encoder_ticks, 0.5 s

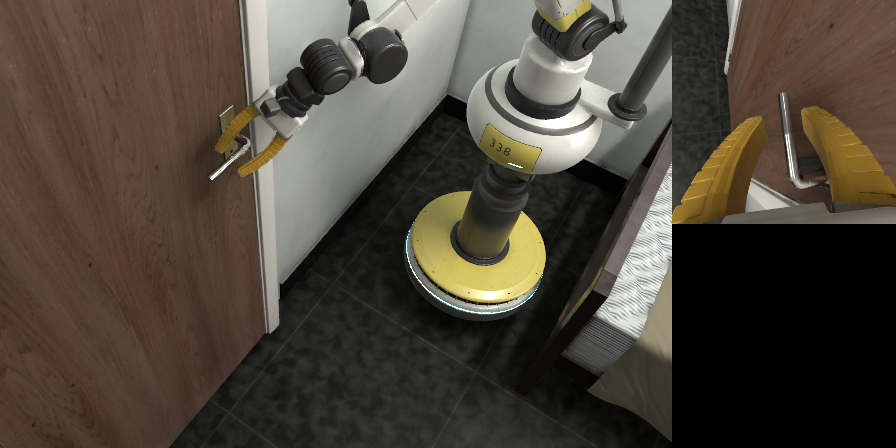R joints 26 37 124 -12 48 -31, 717 -383 1046, 53 -44 -73, 1 -86 52, 40. Torso joints 135. Camera 1288 187 1926, -51 -30 -80, -56 83 5
2346,2472,3464,1910,2595,1694,40,135

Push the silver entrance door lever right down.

2351,2533,3472,1914,2593,1688,40,135
